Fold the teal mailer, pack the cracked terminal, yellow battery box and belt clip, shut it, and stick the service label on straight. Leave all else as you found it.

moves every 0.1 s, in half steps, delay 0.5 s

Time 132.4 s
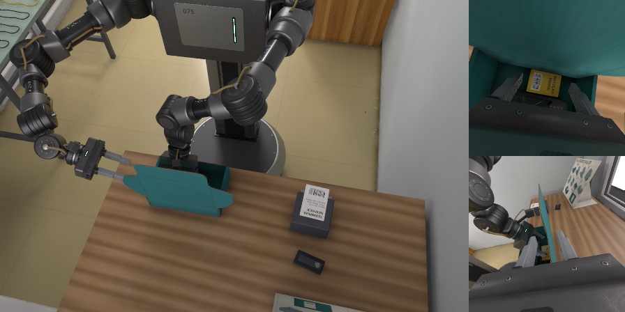C558 R409746393592534481480500402040e334712472 L440788397489584447402500520092e496701417

L618496518511506494500e610484483
L618496515511506494500e618486488
L618498510512504495500e626492495
L617498498511504497500e631490505
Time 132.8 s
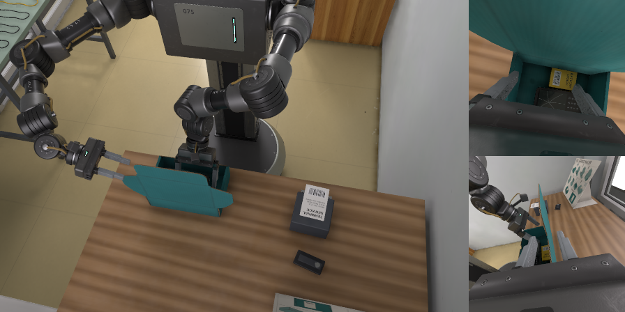C558 R410746393592534481480500402040e334713472 L458782399489587451403501523110e509689413

L612498477511506497500e638494514
L603498455511506497500e634504522
L589498432511506497500
L578500417510506495500
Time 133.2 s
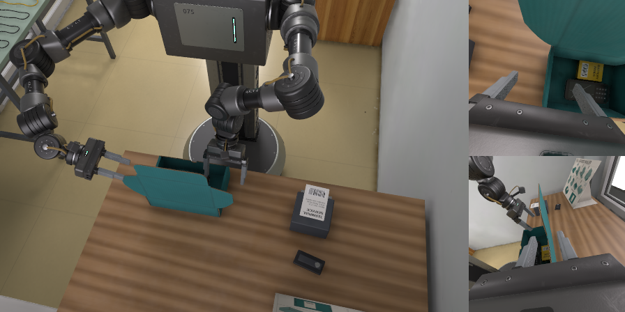C558 R409746393592534481480500402040e334712472 L481781402490590457404502527110e530686410

L572500409510506495500
L569500409508506497500
L566498409510506498500
L569500409508506497500
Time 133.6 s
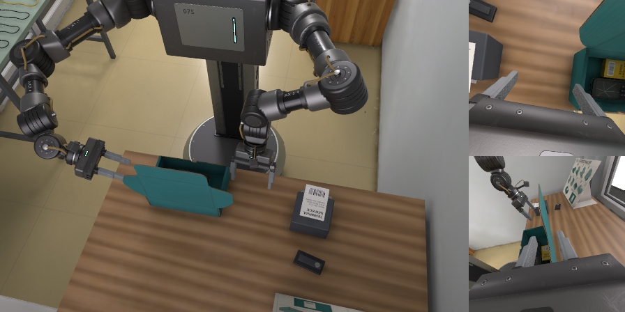C558 R410746393592534481480500402040e334712472 L504781395491593465405502531110e563685413

L569500406508506497500e500500500
L568500407508506497500
L566498406508506497500
L568502407508506497500
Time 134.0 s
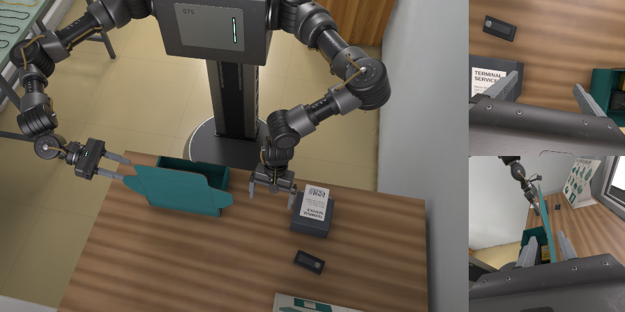C558 R409746393592534481480500402040e334712472 L516781379492595471406503535110e572687416

L568514410510506495500
L562532416511506497500
L541564443510506495500e416578470
L520586469508506497500e421594477
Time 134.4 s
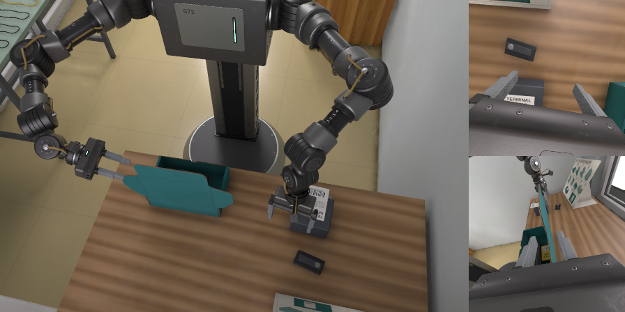C558 R410746393592534481480500402040e334713472 L529781361493597478408502539110e574688417

L505568491e448576488
L503530497e480534498
hold
hold
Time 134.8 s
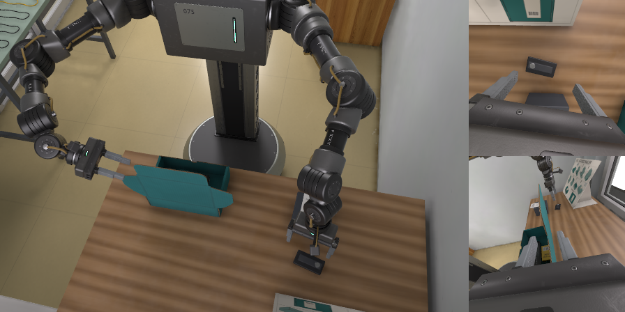C558 R410746393592534481480500402040e334712472 L542785344494599486410500543110e563693412

hold
L500536500
L503568500
L504578501
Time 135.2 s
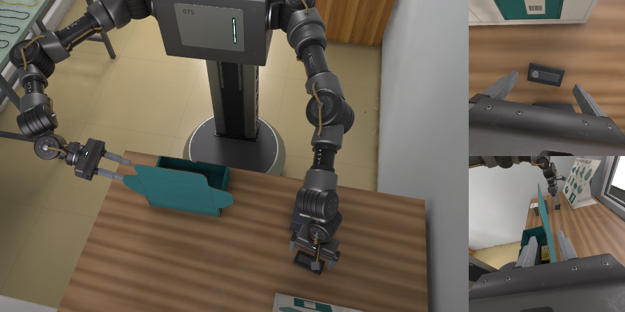C558 R410746392592534481480500402040e334712472 L543796342494599489411500545110e552707409

L503558500
L500530500
L500510500
hold
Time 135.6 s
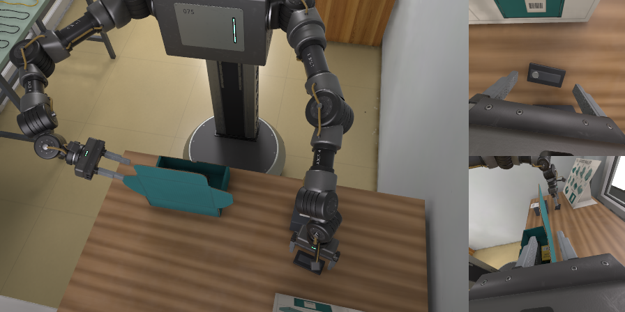C558 R409746393592534481480500402040e334712472 L543799342495599489411500545110e552708409

L500504500500498500473
hold
hold
hold
